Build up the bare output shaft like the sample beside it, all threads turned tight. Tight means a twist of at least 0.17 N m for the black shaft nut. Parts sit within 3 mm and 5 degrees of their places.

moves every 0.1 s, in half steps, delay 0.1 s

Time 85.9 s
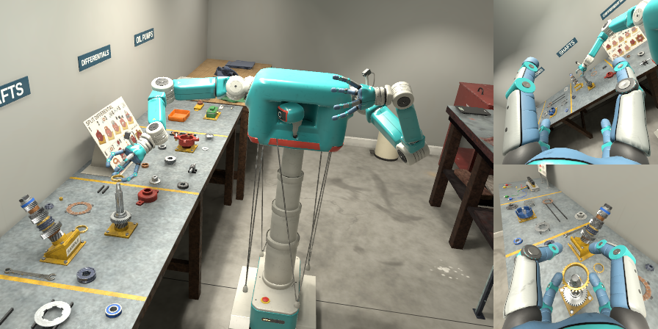C526 R399678586444545431465563570060t500466623i534500623m500539623r462500623e423629691 L584597589402514513511488599126t500573623i573500623m500427623r427500623e670648609

R500554500
R499556502
R499562502
R499564502
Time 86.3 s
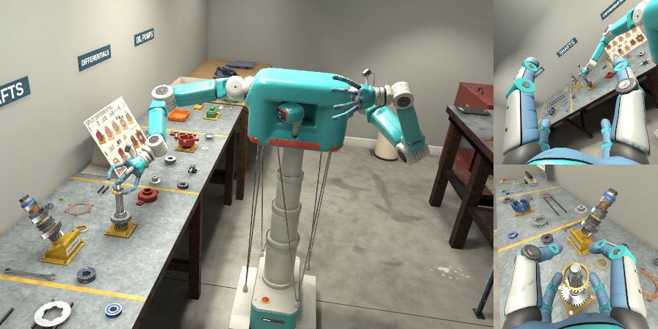C526 R398691585444545431465563570060t500466623i534500623m500539623r462500623e424638690 L584597589402514513511488599126t500573623i573500623m500427623r427500623e670648609

R501564503
R501564503
R499558502
R499544502
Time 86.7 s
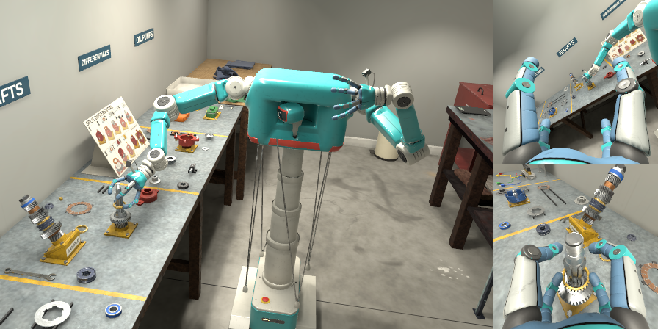C526 R398706585444545431465563570060t500466623i534500623m500539623r462500623e427648688 L584597589402514513511488599126t500573623i573500623m500427623r427500623e670648609

R501530503
R501522503
R499514502
R499504502
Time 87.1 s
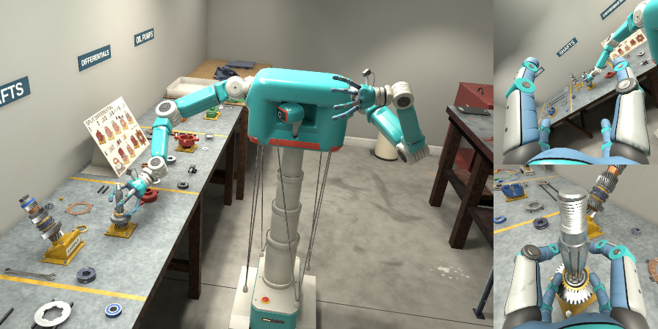C526 R399713585444545431465563569059t500466623i534500623m500538623r462500623e429654687 L584597589402514513511488599126t500573623i573500623m500427623r427500623e670648609

Rr539500484
hold
R499498502
hold
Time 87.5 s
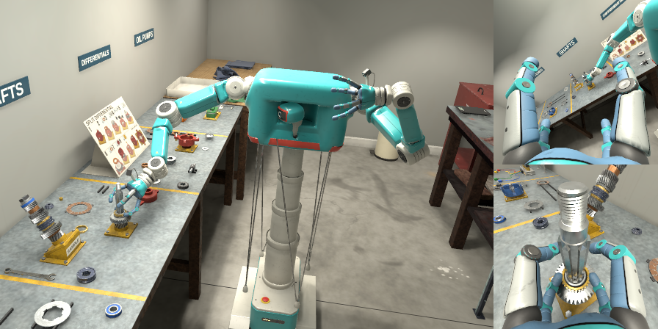C526 R399713585444545431465563569059t500466623i534500623m500538623r462500623e430654686 L584597589402514513511488599126t500573623i573500623m500427623r427500623e670648609

hold
hold
hold
hold
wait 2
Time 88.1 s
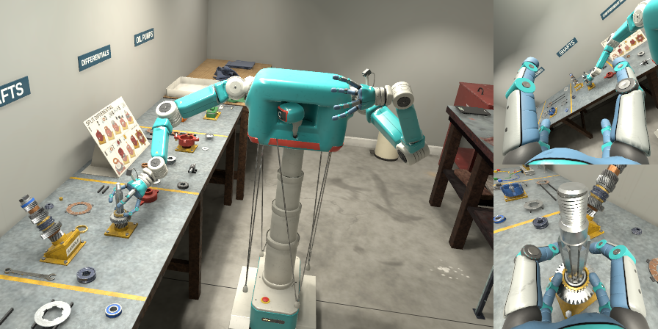C526 R399713585444545431465563569059t500466623i534500623m500538623r462500623e429654686 L584597589402514513511488599126t500573623i573500623m500427623r427500623e670648609

hold
Rt500493500i507500501m500467487r533500487
Rt500485500i515500500m500475491r526500491
Rm500476492r524500492
Rm500478493r522500493
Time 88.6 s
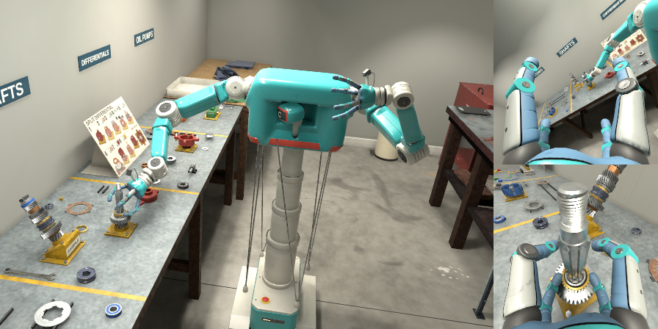C526 R399713585444545431465563569069t500457624i542500624m500538623r461500623e429654686 L584597589402514513511488599126t500573623i573500623m500427623r427500623e670648609

Rm500480494r521500494
Rm500482494r519500494
Rm500484495r517500495
Rm500486496r515500495
Rm500487497r514500496
Rm500489497r512500497
Rm500491498r510500498
Rm500493499r509500499
Rm500495499r507500499
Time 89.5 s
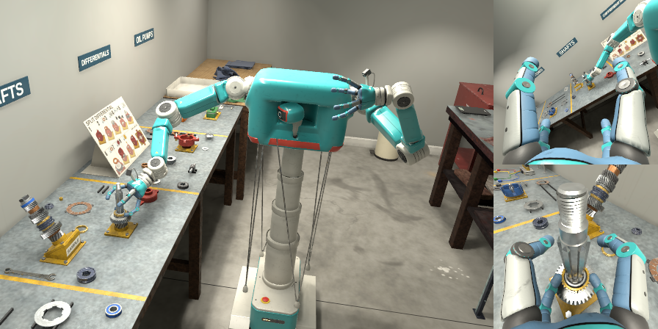C526 R398713585444545431465563569075t500451623i549500623m500539622r460500622e429654686 L584597589402514513511488599126t500573623i573500623m500427623r427500623e670648609

Rm500496500r505500500
Rm500498500r504500500
Rm500500501r502500500
Rm500501500r501500500
Rm500503500r499500500
Rm500504500r498500500
Rm500504500r496500500
Rm500505501r496500501
Rm500505500r495500501
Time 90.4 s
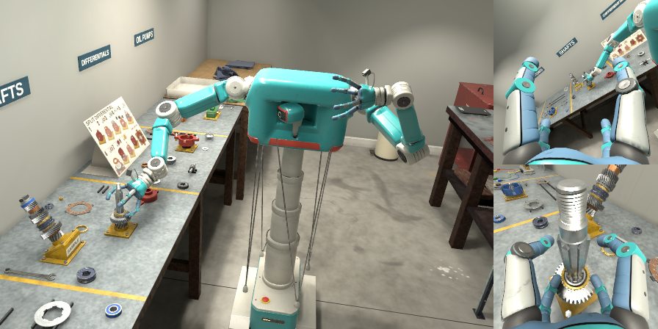C526 R399713585444545431465563570079t500451623i549500623m500544623r458500623e429654686 L584597589402514513511488599126t500573623i573500623m500427623r427500623e670648609

Rr495500500
Rm500504500
Rm500504500
R499496502m500504500
R499494502m500504500r498500500
hold
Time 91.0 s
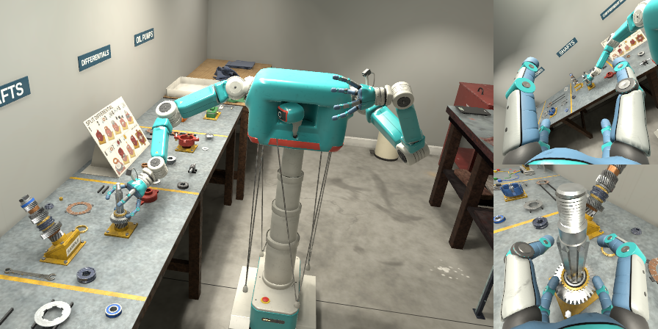C526 R398713585444545431465563570084t500451623i549500623m500549623r452500623e429654686 L584597589402514513511488599126t500573623i573500623m500427623r427500623e670648609

R502494501m500503500
Rm500502500
Rm500500499
Rm500498500
hold
R503494508t500494500i507500500m500505500r494500500
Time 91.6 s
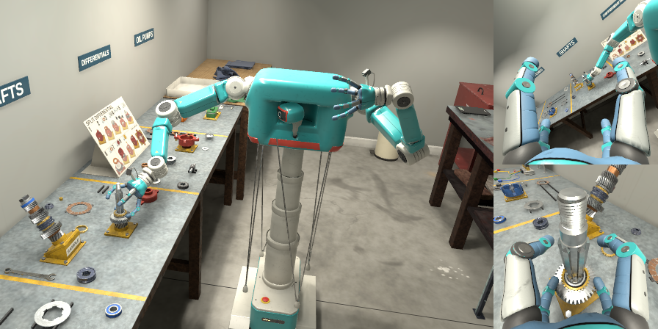C526 R399712585444545431465563570086t500451623i549500623m500550623r451500623e429654687 L584597589402514513511488599126t500573623i573500623m500427623r427500623e670648609

R518486525t500491500i509500500m500508500r492500500
R532472539
R535450542t500496500
R526434532500502500500r498500500
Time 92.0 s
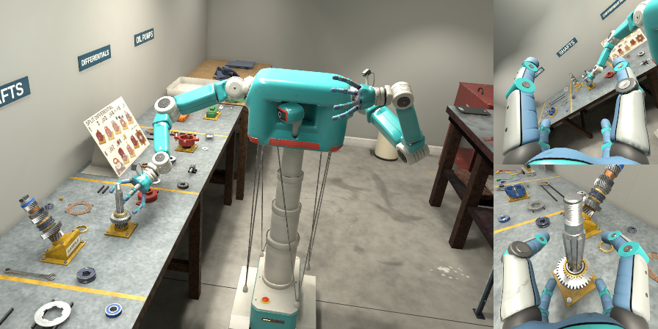C526 R402710590444545431465563570099t500443623i556500623m500556623r444500623e427651691 L584597589402514513512488599126t500573623i573500623m500427623r427500623e670648609

R504422506
R483414484499504502500
R476410475
R476412475498502499500
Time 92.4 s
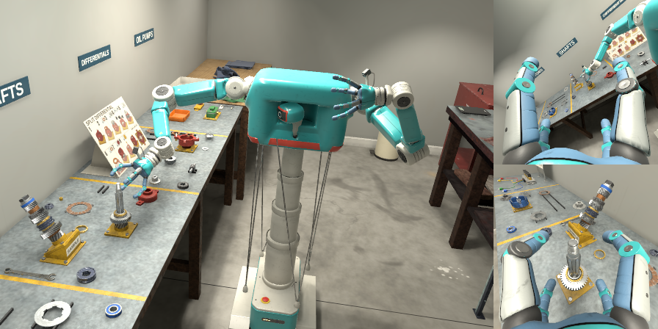C526 R402691591442545432467563570102t500443624i557500623m500558623r443500623e424639694 L584597589402514513512488599126t500573623i573500623m500427623r427500623e670648609

R475412477498502499500
R477416478
R482430482499502502500
R486448488
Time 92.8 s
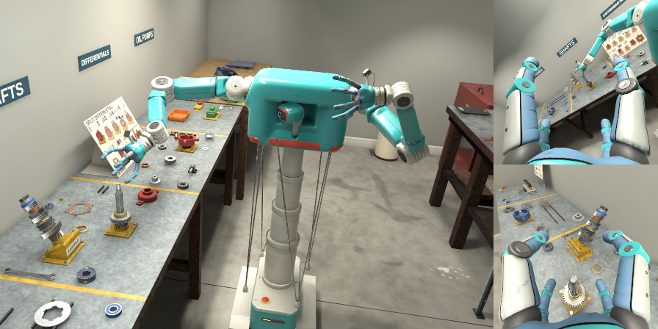C526 R397673586441544433467564570102t500443624i557500623m500558623r443500623e423629691 L584597589402514513511488599126t500573623i573500623m500427623r427500623e670648609

R493472495500502500500
hold
hold
hold
hold
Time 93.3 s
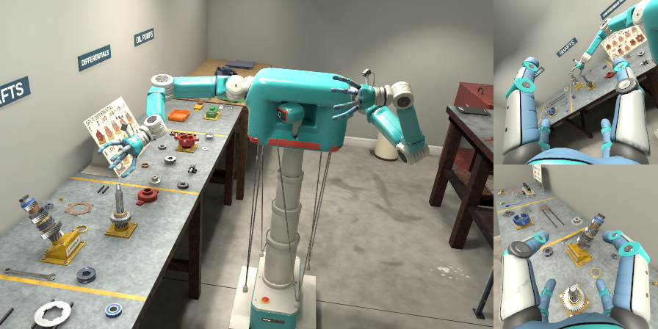C526 R396668585440544433468563571102t500443624i557500623m500558623r443500623e423626690 L584597589402514513511488599126t500573623i573500623m500427623r427500623e670648609

hold
hold
R501500503
hold
hold
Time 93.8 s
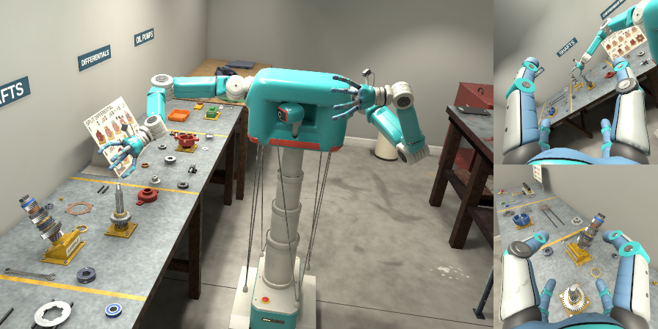C526 R396669585440544433468563571102t500443624i557500623m500558623r443500623e423626690 L584597589402514513511488599126t500573623i573500623m500427623r427500623e670648609

R500496500
B501500500
B508500500
B520500500
B532500500
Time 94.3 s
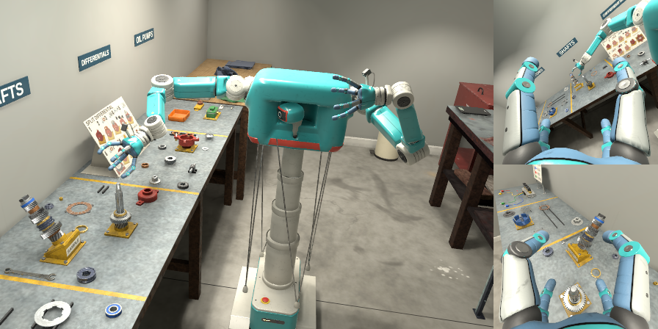C526 R396668584440544433468564570102t500443624i557500623m500558623r443500623e422626689 L584597589402514513511488599126t500573623i573500623m500427623r427500623e670648608

B542500500
B551500500
B557500499
B561500499
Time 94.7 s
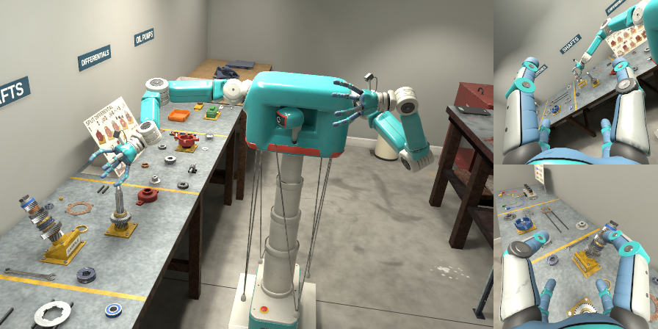C526 R394669569440544433468563570102t500443624i557500623m500558623r443500623e420626671 L582597573402514513511488599126t500573623i573500623m500427623r427500623e667648590

B563500499
B562500499
B558500499
B552500499
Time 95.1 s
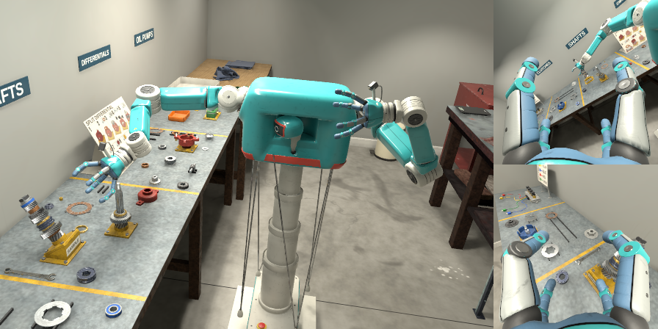C526 R389669538440544433468563571102t500443624i557500623m500558623r443500623e416626644 L577597543402514513511488599126t500573623i573500623m500427623r427500623e663648563

B543500499
B532500499
B520500499
B509500500
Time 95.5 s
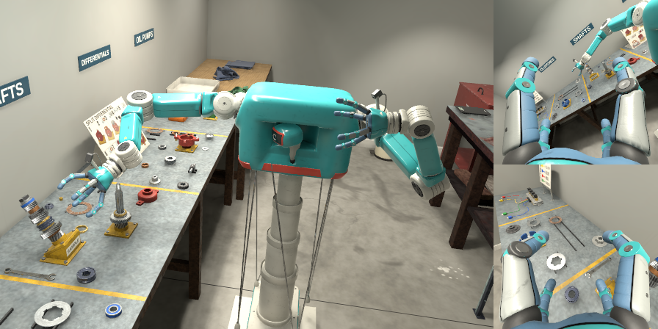C526 R386669520440544434468563571102t500443624i557500623m500558623r443500623e413626626 L574598524402514513512488599126t500573623i573500623m500427623r427500623e660648544

hold
hold
hold
hold
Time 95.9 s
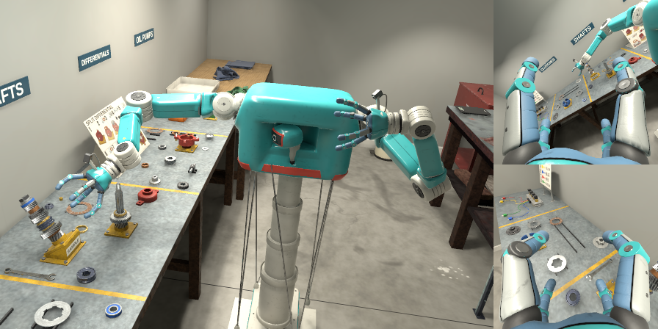C526 R386668519440544433468563571102t500443624i557500623m500558623r443500623e413626624 L574597523402514513512488599126t500573623i573500623m500427623r427500623e660648542

hold
hold
R501524503
R501554498
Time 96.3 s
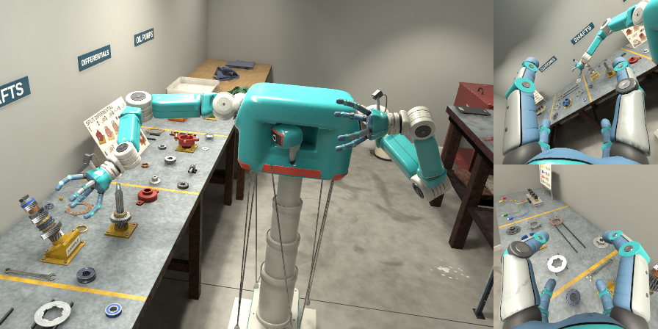C526 R386669518440544434468563571102t500443624i557500623m500558623r443500623e413626624 L574597522402514513512488599126t500573623i573500623m500427623r427500623e660648542

R501578498
R501588498
R501592498
R501592498
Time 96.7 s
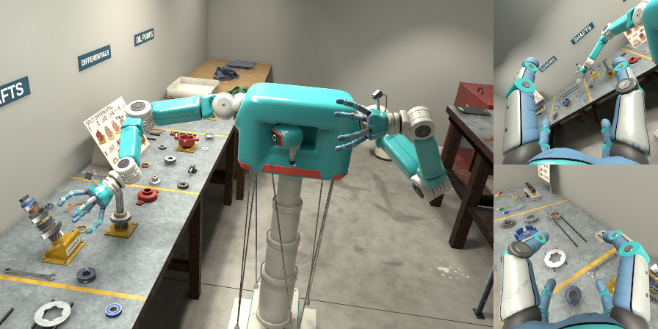C526 R386684518440544433468563571102t500443624i558500623m500558623r443500623e414636622 L574597522402514513512488599126t500573623i573500623m500427623r427500623e660648542

R503592499500498500500
R503588499
R502574501
R502558501
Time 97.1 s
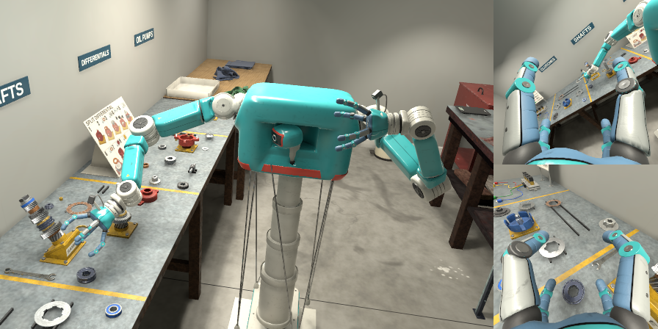C526 R386705517440544433468563570102t500443624i558500623m500558623r443500623e418650618 L574597522402514513512488599126t500573623i573500623m500427623r427500623e660648542

R502530501
hold
R499496502
hold
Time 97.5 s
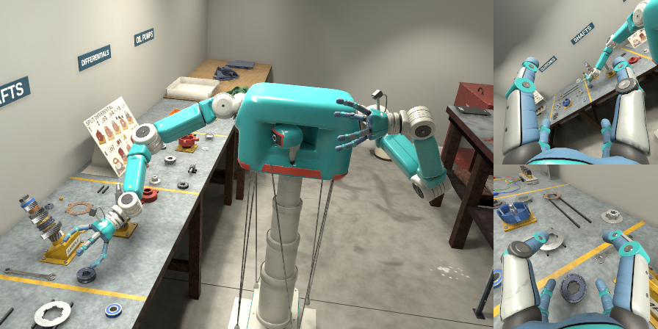C526 R387713517441544433467563570102t500443624i558500623m500558623r443500623e421656617 L574597522402514513512488599126t500573623i573500623m500427623r427500623e660648542

hold
hold
R500494500
R498494499
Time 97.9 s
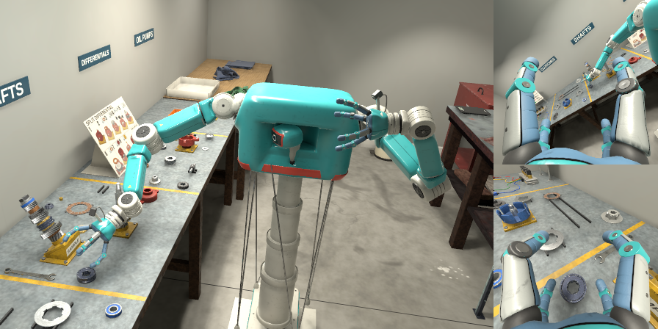C526 R387713517441544433468563570102t500443624i558500623m500558623r443500623e421656617 L574597522402514513512488599126t500573623i573500623m500427623r427500623e660648542

hold
hold
hold
R504518500
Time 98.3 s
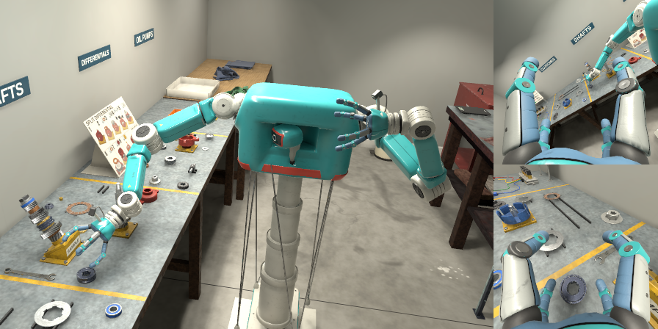C526 R386713517441544433467563570102t500443624i558500623m500558623r443500623e421655617 L574597522402514513512488599126t500573623i573500623m500427623r427500623e660648542

R507540499
R505548498
R503542499
R502536501497500501500
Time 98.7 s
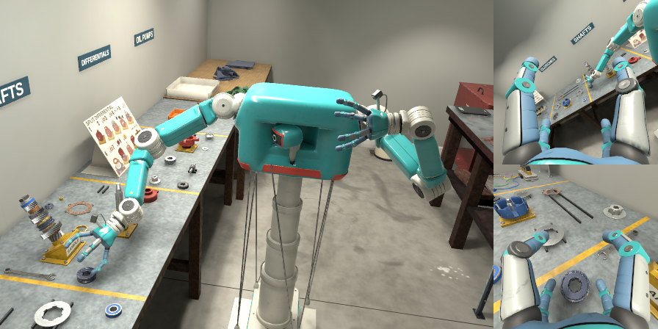C526 R387720516441544433467563570102t500443624i558500623m500558623r443500623e424660615 L574597522402514513512488599126t500573623i573500623m500427623r427500623e660648542

R501532503
R498524504500500500500
R499516502
R502508501
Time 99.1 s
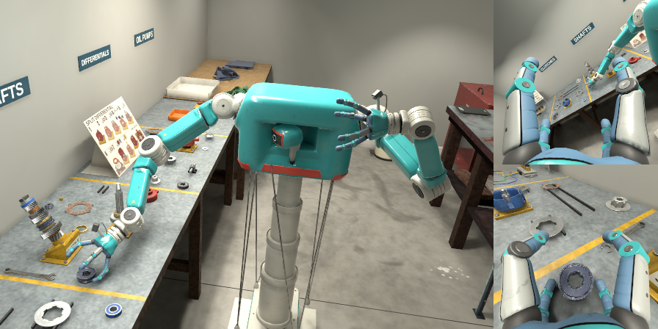C526 R388727516441543432467564570102t500443624i558500623m500558623r443500623e427666613 L574597522402514513512488599126t500573623i573500623m500427623r427500623e660648542

hold
Rr498500500
hold
Rt500505500i495500500m500496500r503500500
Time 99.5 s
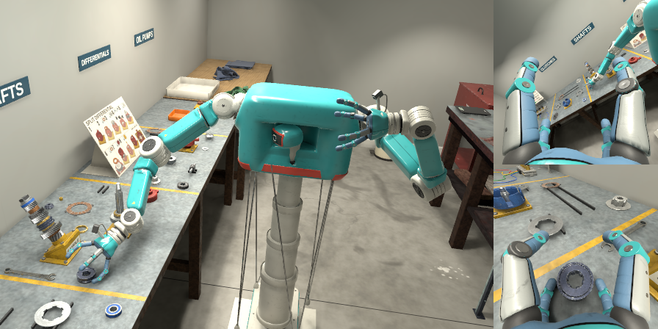C526 R387728516440543432467564570100t500443624i558500623m500556623r444500623e428666613 L574597522402514513512488599126t500573623i573500623m500427623r427500623e660648542

Rt500512500i487500500m500488500r511500500
Rm500488500r511500500
Rt500509500i488500500m500488500r511500500
Rt500505500i495500500m500501500r499500500
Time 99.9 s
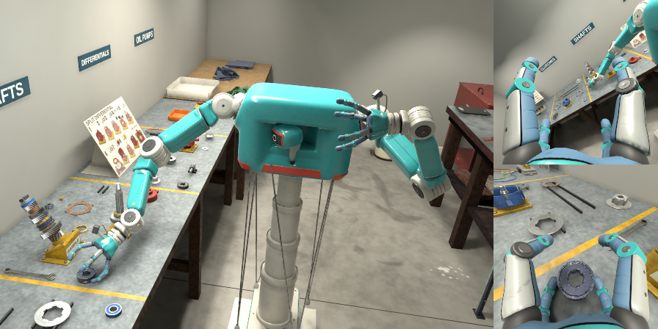C526 R388729516441544432467564570084t500452624i548500623m500549623r451500623e428667613 L574597522402514513512488599126t500573623i573500623m500427623r427500623e660648542

Rt500504500i495500500
Rt500501500i499500500m500499500r500500499
R499496502t500502500i486500498m500483499r516500499
Rt500516496i467500489m500463491r536500491
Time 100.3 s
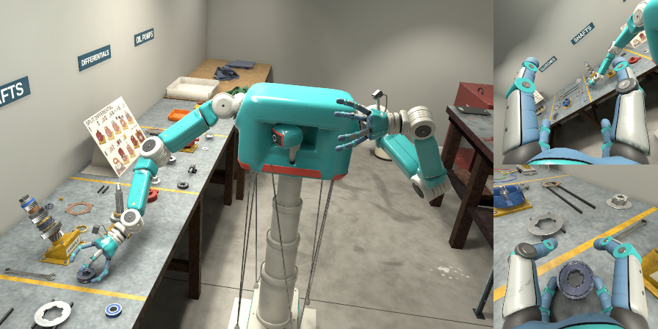C526 R388729516441544432467564570079t500457624i542500623m500550623r450500623e428667613 L574597522402514513512488599126t500573623i573500623m500427623r427500623e660648542

Rt500530489i453500476m500448477r552500478
Rt500527490i463500480r551500478
Rt500488503i525500508m500495500r508500500
Ri537500515m500495500r509500500
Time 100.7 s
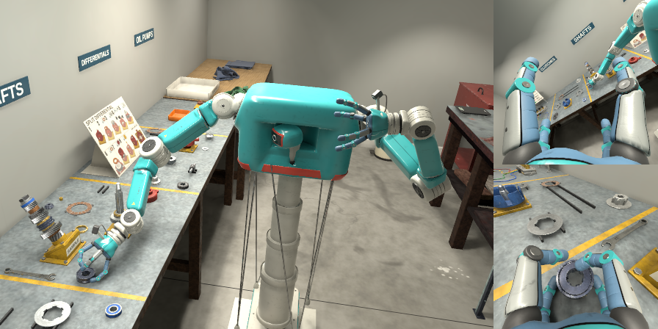C526 R387729516441544432467564570049t500482616i502500607m500544623r453500623e428667613 L574597522402514513512488599126t500573623i573500623m500427623r427500623e660648542

Rt500478507i539500515m500494500r510500500
Rm500490500r512500500
Rm500489499r514500499
Rm500487499r515500499
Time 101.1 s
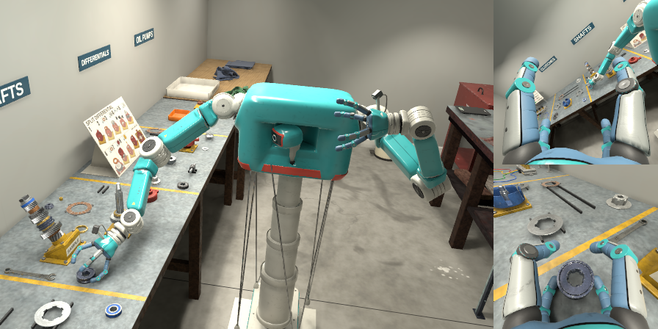C526 R387729516441543432467564570074t500460623i538500623m500547623r452500623e428667613 L574597522402514513512488599126t500573623i573500623m500427623r427500623e660648542

Rm500486499r516500499
Rm500485499r517500498
Rm500484499r518500498
Rm500482498r519500497
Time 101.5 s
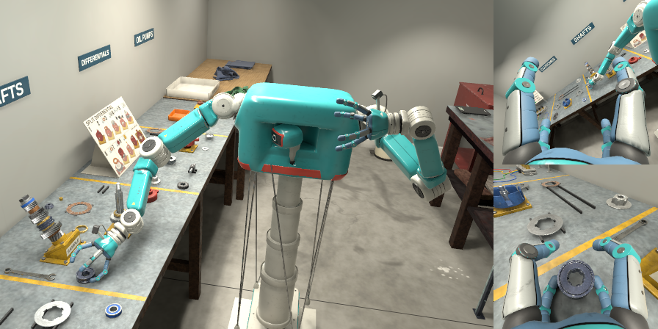C526 R387729516441543432467564570074t500460623i541500623m500547623r453500624e428667613 L574597522402514513512488599126t500573623i573500623m500427623r427500623e660648542

R499492502m500481498r520500497
R499470502m500480498r521500497
R501444503m500479497r522500496e477472519
R503426503500502500500m500478496r523500496
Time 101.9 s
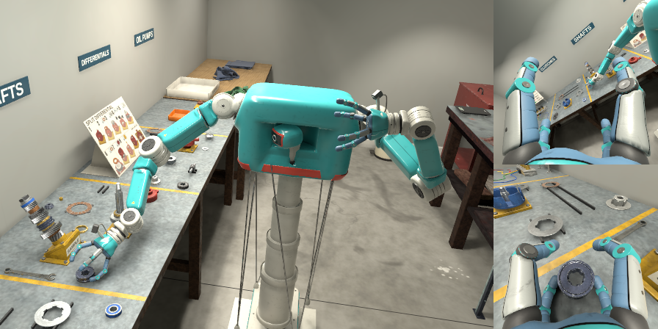C526 R387727516441544432467564570074t500460623i541500623m500547624r453500624e427665613 L574597522402514513512488599126t500573623i573500623m500427623r427500623e660648542

R502418505500506500500m500476496r524500496
R501406507500510500500m500475495r525500495
R501396509500514500500m500474495r526500495
R501388509498514499500m500473495r527500495
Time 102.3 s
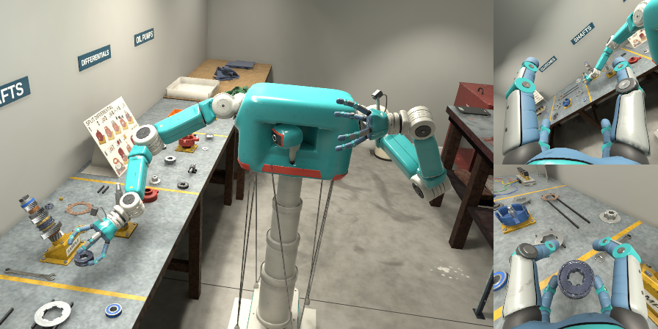C526 R387710517438544435470563571074t500460623i541500623m500547623r454500623e420655617 L574597522402514513512488599126t500573623i573500623m500427623r427500623e660648542

R503388508498514499500m500472494r528500494
R503390510500514500500m500471494r529500494
R501392509500514500500m500470493r530500493
R501406509500514500500m500469493r531500493
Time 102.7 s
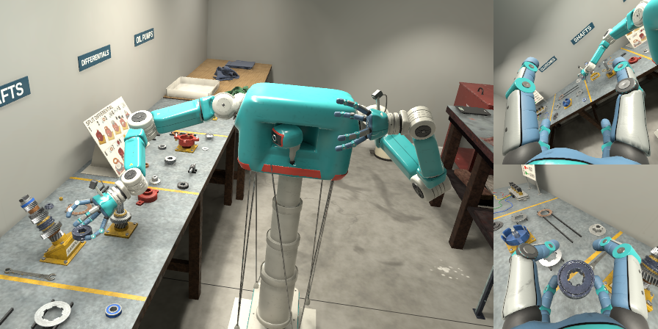C526 R387686519431543442478564574074t500460623i541500623m500547623r454500623e416642619 L574597522402514513512488599126t500573623i573500623m500427623r427500623e660648542

R501424507500510500500m500468492r531500492
R502456505r532500492
R501484503500502500500m500467491r533500491
Rm500466491r534500491
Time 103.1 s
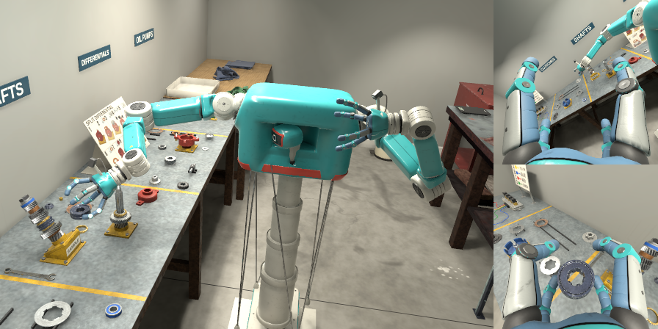C526 R387671520427544447484564575074t500460623i541500623m500547623r454500623e414634618 L574597522402514513512488599126t500573623i573500623m500427623r427500623e660648542

Rm500465490r535500490
Rm500464490
Rm500463489r536500489
Rm500462489r537500489
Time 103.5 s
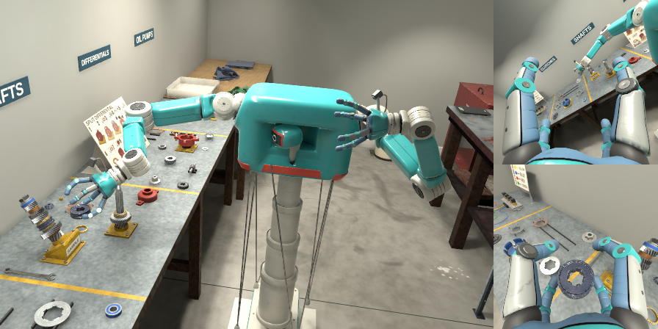C526 R387671520427544448484564576073t500460623i541500623m500546623r454500623e414634618 L574597522402514513512488599126t500573623i573500623m500427623r427500623e660648542

R502498501m500462488r538500488
R504498502500502500500m500461488
R502496501m500460487r539500487
hold
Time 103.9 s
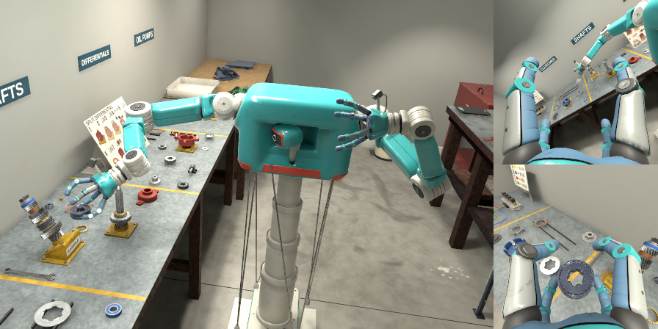C526 R387671520426544448485564576073t500460623i541500623m500546623r454500623e414635618 L574597522402514513512488599126t500573623i573500623m500427623r427500623e660648542

Rm500459487r540500487
hold
R502496501r541500487
Rm500459486r541500486 B499500499
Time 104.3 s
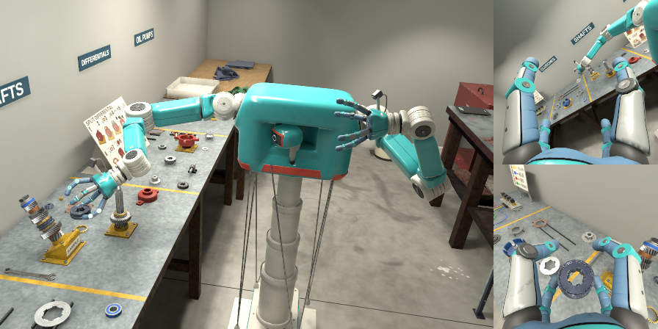C526 R387671520426544449485564576073t500460623i541500623m500546623r454500623e414635618 L574597522402514513512488599126t500573623i573500623m500427623r427500623e660648542

B497500499
B496500499
B495500499
B493500499
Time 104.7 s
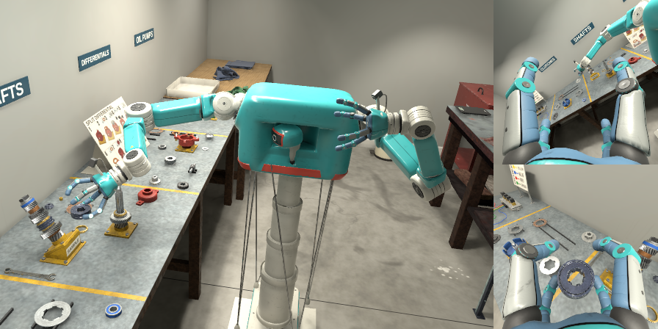C526 R388671521426544449485564576073t500460623i541500623m500546623r454500623e415635618 L574597523402514513512488599126t500573623i573500623m500427623r427500623e660648543

B491500499
B491500499
B491500499
B490500499
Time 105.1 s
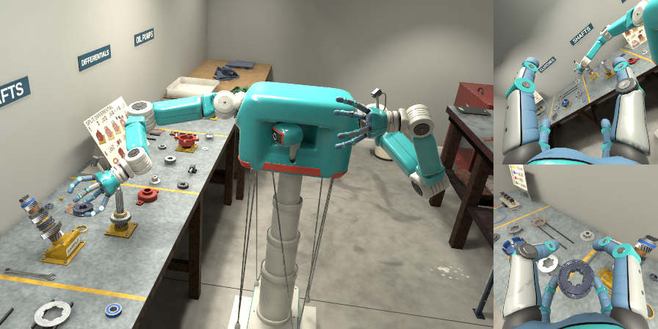C526 R388671523426544449485564576073t500460623i541500623m500546623r454500623e415635622 L575597526402514513512488599126t500573623i573500623m500427623r427500623e660648547

B489500499
B490500499
B491500499
R502496501 B491500499
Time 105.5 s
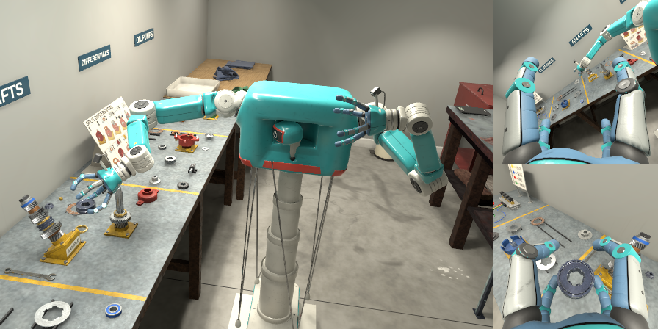C526 R389671529426544449485564576073t500460623i541500623m500546623r454500623e416635626 L575597531402514513512488599126t500573623i573500623m500427623r427500623e661648551

B492500499
B493500500
B494500500
B496500500
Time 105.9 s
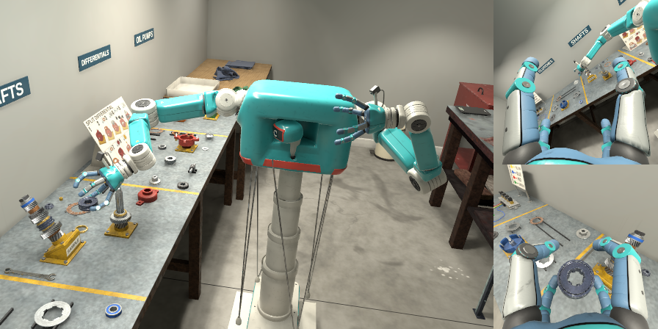C526 R389671532426544449485564576073t500460623i541500623m500546623r454500623e416635630 L576597535402514513512488599126t500573623i573500623m500427623r427500623e661648554

B498500500
hold
B499500500
B497500500
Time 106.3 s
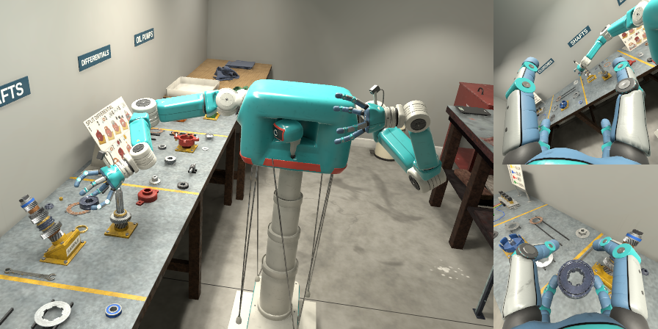C526 R389671533426544449485564576073t500460623i541500623m500546623r454500623e416635631 L576597536402514513512488599126t500573623i573500623m500427623r427500623e662648556

B496500500
B495500500
B494500500
B493500500
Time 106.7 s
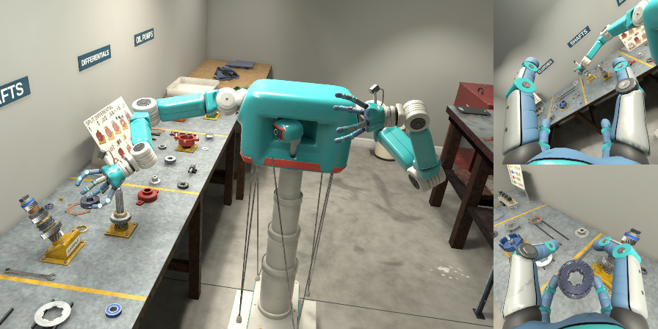C526 R390671535426544449485564576073t500460623i541500623m500546623r454500623e417635633 L576597538402514513512488599126t500573623i573500623m500427623r427500623e662648557

B491500500
B490500500
B490500500
B490500500
